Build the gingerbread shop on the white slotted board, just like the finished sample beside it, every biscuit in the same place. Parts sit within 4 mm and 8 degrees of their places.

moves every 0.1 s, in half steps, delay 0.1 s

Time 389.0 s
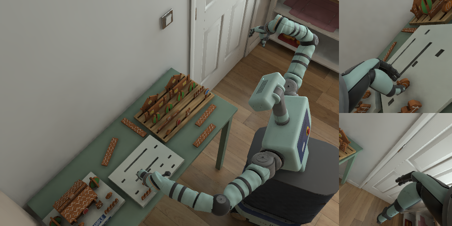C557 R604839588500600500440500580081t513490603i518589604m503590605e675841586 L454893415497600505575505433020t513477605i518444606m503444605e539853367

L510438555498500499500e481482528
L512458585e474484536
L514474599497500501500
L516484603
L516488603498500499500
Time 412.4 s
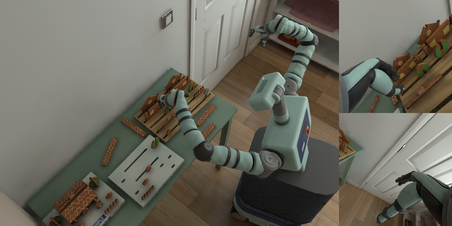C557 R604839588500600500440500580081t513490603i518589604m503590605e675841586 L481872510501600499573499432020t512477604i517445605m503444606e526835426

L528518589e511512587
L522548566
L514564539
L506552514
L504532502
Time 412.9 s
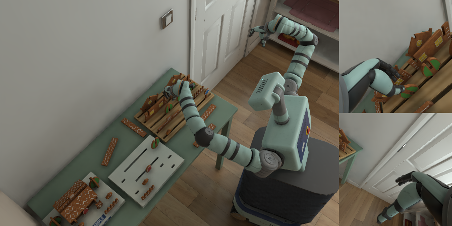C557 R604839589500600500440500580081t513490603i518589604m503590605e674841586 L486883526500600499573499432020t512477604i517445605m503444606e527839439

L504512497
L502502496
hold
hold
hold
L502496496
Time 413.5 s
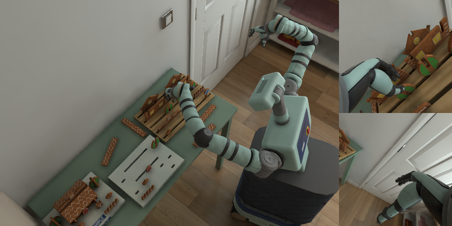C557 R604839588500600500440500580081t513490603i518589604m503590605e675841586 L486886527500600499573499432020t512477604i517445605m503444606e526841439

L503496495
L501496494
hold
hold
L502508496
L503520499503498499500
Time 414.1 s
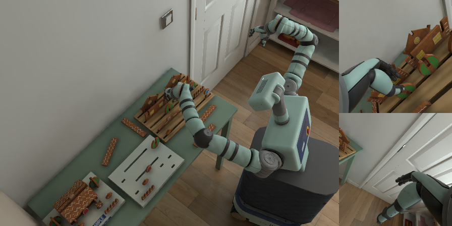C557 R604839588500600500440500580081t513490603i518589604m503590605e675841586 L486886526500600499573499432020t512477604i517445605m503444606e526841439

L501532498
L502540496
L502542496
L501542498
L501534498
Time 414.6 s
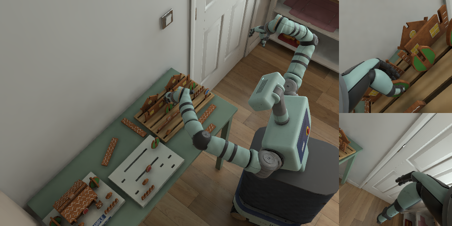C557 R604839588500600500440500580081t513490603i518589604m503590605e675841586 L486897526501600500574500433020t512477604i517445605m503444606e524847439

L502522496
L502510496
L502502496
hold
Lt501497500i500502500m500504500
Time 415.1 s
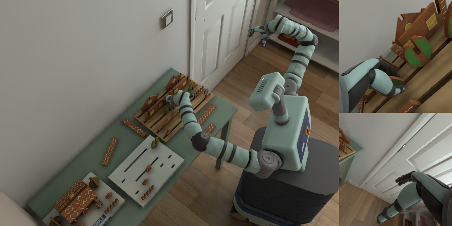C557 R604839588500600500440500580081t513490603i518589604m503590605e675841586 L486902526501600500574500433020t512477604i517445605m503444606e524849439

Lt501494500i500505500m500506500
hold
Lt500495500i500505500m500506499
Lt500496500i500505500m500506500
Lt500496500i500505500m500506500
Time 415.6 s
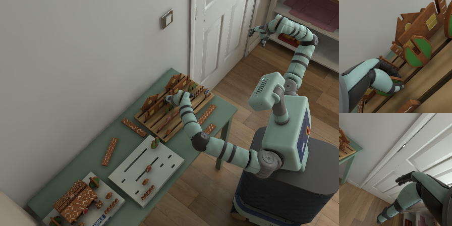C557 R604839588500600500440500580081t513490603i518589604m503590605e675841586 L486902526501600500574500433008t513471605i517450605m503451605e524849439

L502494496t499500500i500505500m501500500
L502490496i500505500e503494506
L502482496t500494498i500502499m500503498
L501474498t501489496i500504497m500505498
L502466496t502488496
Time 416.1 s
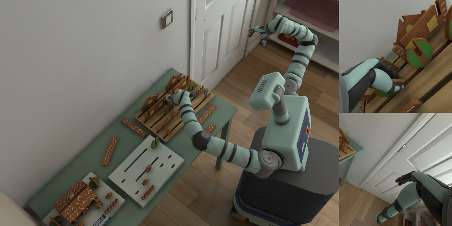C557 R604839588500600500440500580081t513490603i518589604m503590605e675841586 L486899526501600500574500433004t512471605i518454606m503453605e524847439

L500448491500496500500t502490497
L497430485500490500500i500505499
L491422473499480502500t501492498
L486426461499470502500t500492498i499506498
L483442455500466500500
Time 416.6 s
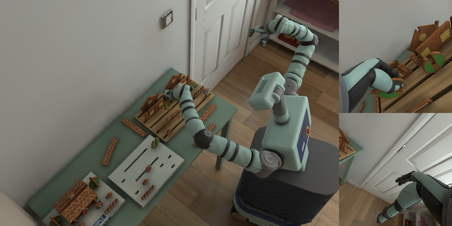C557 R604839588500600500440500580081t513490603i518589604m503590605e675841586 L484884522500600500581500442004t513469604i518453606m503453605e526840437

L482460452500464500500
L482470452500464500500
L482476452500464500500
L482478452498464499500e513476498
L484478453498464499500e512480499
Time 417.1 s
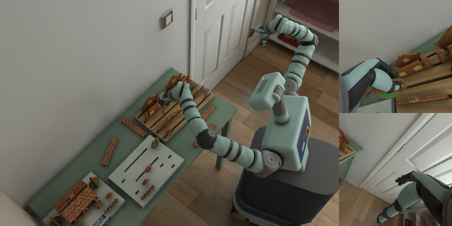C557 R604839588500600500440500580081t513490603i518589604m503590605e675841586 L478874508501600501597499476004t513470605i517453605m503454605e529830432

L484478453499466502500e507486499
L484480453499466502500
L482478452498464499500
L482480452498464499500
L484480453499464502500
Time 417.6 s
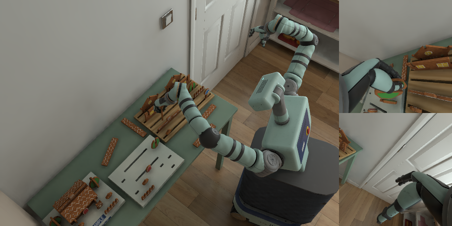C557 R604839588500600500440500580081t513490603i518589604m503590605e675841586 L474870497501600500600499507004t513470605i517453605m503454605e531826431

L484478453499464502500
L484478453500466500500
L484480453500466500500
L482480452498464499500
L482480452498464499500
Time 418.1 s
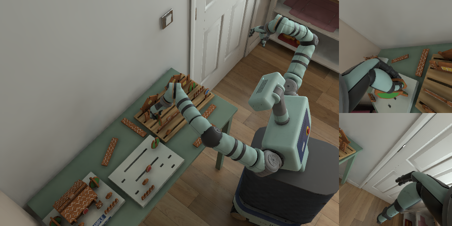C557 R604839588500600500440500580081t513490603i518589604m503590605e675841586 L469865485500600501592500540004t513470605i517453605m503454605e533823430

L484484453499464502500
L484488453499466502500
L484500453498466499500
L485516456498466499500
L487542464500472500500
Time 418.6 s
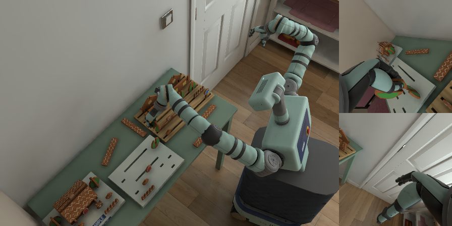C557 R604839588500600500440500580081t513490603i518589604m503590605e675841586 L463864471501600500571500571004t513470605i517453605m503454605e532825433

L490560472500480500500e479536493
L496552482499488502500e482528495
L502534492
L504516497500500500500
hold
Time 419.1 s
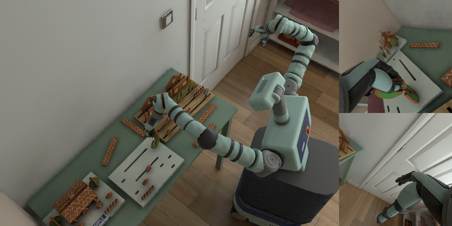C557 R604839588500600500440500580081t513490603i518589604m503590605e675841586 L461876468500600500563500577004t513470605i517453605m503454605e529829431

hold
hold
L501496498494504490500
L497496501488508480500
L496496503485510477500
